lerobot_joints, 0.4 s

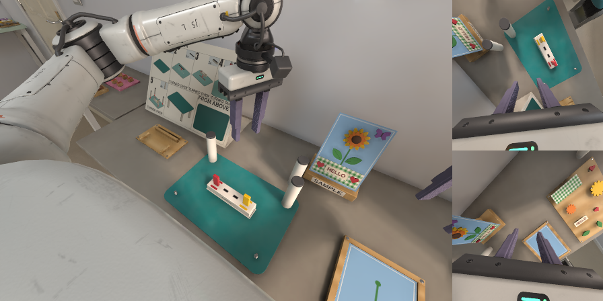R joints 95 37 -80 95 -85 102 108, 476 -171 155, 0 1 -100, -75 -66 -1, 50. L joints 95 46 -79 102 -84 104 -57, 453 219 153, 0 0 -100, -91 41 0, 50. Torso joints 378. Base. Camera 134 47 463, 55 41 -73, 59 -81 0
{"right_j1.pos": 95.0, "right_j2.pos": 37.1, "right_j3.pos": -79.7, "right_j4.pos": 95.1, "right_j5.pos": -84.5, "right_j6.pos": 102.5, "right_j7.pos": 107.9, "right_grip.pos": 39, "left_j1.pos": 94.6, "left_j2.pos": 46.2, "left_j3.pos": -78.9, "left_j4.pos": 102.3, "left_j5.pos": -83.9, "left_j6.pos": 103.5, "left_j7.pos": -56.8, "left_grip.pos": 39, "t1.pos": 378.1, "forward.pos": 0.0, "left.pos": 0.0, "turn_left.pos": 0.0}

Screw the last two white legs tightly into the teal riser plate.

{"right_j1.pos": 94.4, "right_j2.pos": 47.2, "right_j3.pos": -79.3, "right_j4.pos": 89.7, "right_j5.pos": -86.8, "right_j6.pos": 104.1, "right_j7.pos": 89.2, "right_grip.pos": 39, "left_j1.pos": 95.2, "left_j2.pos": 38.6, "left_j3.pos": -79.8, "left_j4.pos": 97.9, "left_j5.pos": -84.2, "left_j6.pos": 102.6, "left_j7.pos": -22.6, "left_grip.pos": 39, "t1.pos": 378.2, "forward.pos": 0.0, "left.pos": 0.0, "turn_left.pos": 0.0}
